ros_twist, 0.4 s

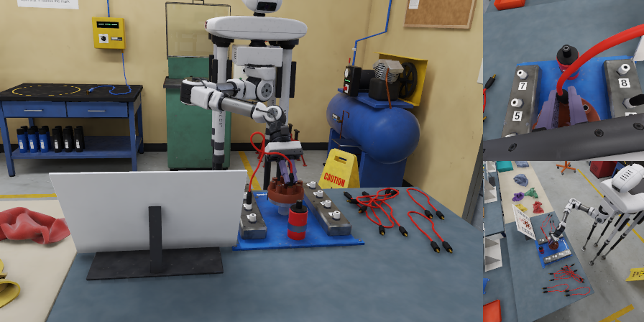R 843 5 152, 67 13 -73, 19 -98 1, 16. Base. Camera 1935 -317 605, -93 14 -33, 13 99 4

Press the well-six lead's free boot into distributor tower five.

twist: {linear: {x: 0.002, y: 0.000, z: -0.016}, angular: {x: 0.00, y: 0.00, z: 0.00}}
gripper: {position: 0.000}
cmd_vel: {linear: {x: 0.000, y: 0.000}, angular: {z: 0.000}}
